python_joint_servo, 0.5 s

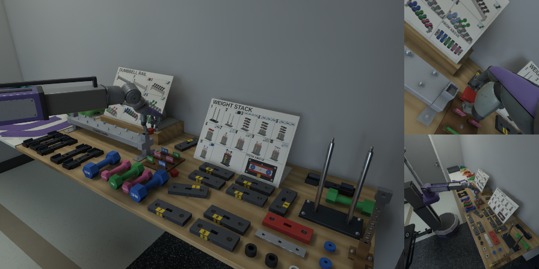R joints 29 89 174 17 -55 -30, 735 -312 143, 0 -1 -100, 100 -8 0, 25, tips 15 27 122, 23 66 123, 6 67 122, -8 29 65, -17 31 56. Torso joints 621. Base. Camera -146 -1029 630, 81 42 -41, 47 -88 2
arm.servo_j([0.504, 1.545, 0.174, 0.299, -0.962, -0.525])
arm.gripper.move(0.025)
arm.move_thumb(0.015, 0.027, 0.122)
arm.move_index(0.023, 0.066, 0.123)
arm.move_middle(0.006, 0.067, 0.122)
arm.move_ring(-0.008, 0.029, 0.065)
arm.move_little(-0.017, 0.031, 0.056)
torso.move(0.621)
base.move(0.000, 0.000, 0.000)

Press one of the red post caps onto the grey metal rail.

arm.servo_j([0.447, 1.545, 0.160, 0.270, -0.948, -0.458])
arm.gripper.move(0.010)
arm.move_thumb(0.017, 0.049, 0.114)
arm.move_index(0.022, 0.054, 0.120)
arm.move_middle(0.006, 0.057, 0.118)
arm.move_ring(-0.008, 0.029, 0.063)
arm.move_little(-0.016, 0.031, 0.057)
